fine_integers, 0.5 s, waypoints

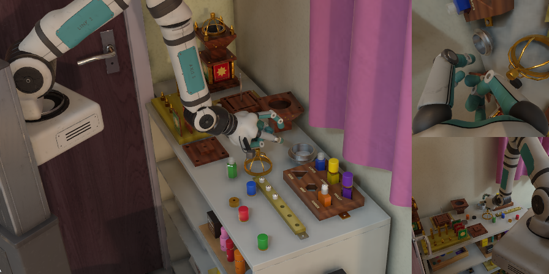R 565 -310 91, 77 -30 -57, 18 95 -26, 33, tips 0 -29 147, -22 7 87, -9 -14 111, -16 23 146, -39 -13 146. Base. Camera -594 -1286 1115, 57 61 -55, 69 -72 -8
56527,-31045,9149,625,21984,-3978,3314,0,-2873,14675,-2152,732,8718,-940,-1408,11143,-1615,2293,14631,-3868,-1300,14645,0,0,0

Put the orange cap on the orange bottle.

61573,-16913,6159,208,22177,-3607,3479,0,-2862,14675,-2013,655,9335,-1150,-1644,10477,-1635,2332,14712,-3862,-1301,14640,3,0,0
